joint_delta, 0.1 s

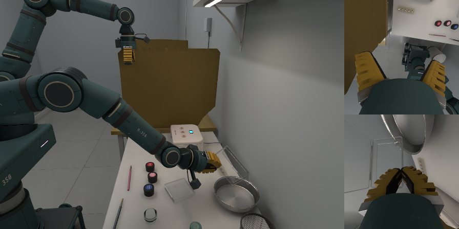R joints -11 77 -18 64 -21 -23 126, 837 -57 105, 86 25 -43, -49 26 -83, 0. L joints 6 14 -1 90 -20 74 -1, 516 331 417, 0 0 -100, 0 -100 0, 87. Torso joints 103. Camera 646 -634 534, 6 93 -37, 100 -7 0

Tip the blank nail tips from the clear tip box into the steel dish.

R522515524500541421512500 L500500500500500500500501
